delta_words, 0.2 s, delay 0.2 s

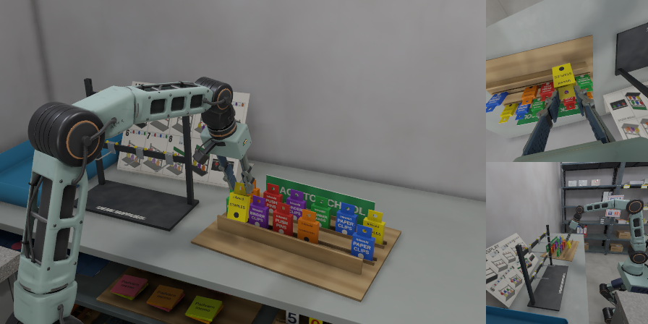R -12 604 1152, 20 92 34, -88 2 47, 34. Base. Camera 780, 0 43 90, 100 1 0

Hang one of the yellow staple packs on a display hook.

R left 94 down 3 away 36 tipnear 2 ccw 2 tipleft 2 close 7 B500500500
